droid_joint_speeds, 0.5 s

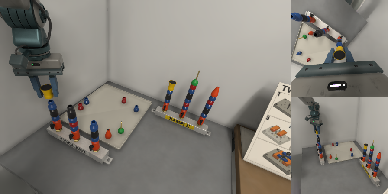R joints -28 20 1 118 -1 43 -1, 437 205 1019, 0 -1 -100, -52 86 -1, 32. Torso joints 580. Base. Camera 133 -151 1335, 79 14 -60, 27 -95 14

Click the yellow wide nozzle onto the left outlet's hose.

[0.00, 0.04, 0.00, 0.03, 0.00, -0.07, 0.00, 0.80, 0.000, 0.000, 0.000, 0.000]
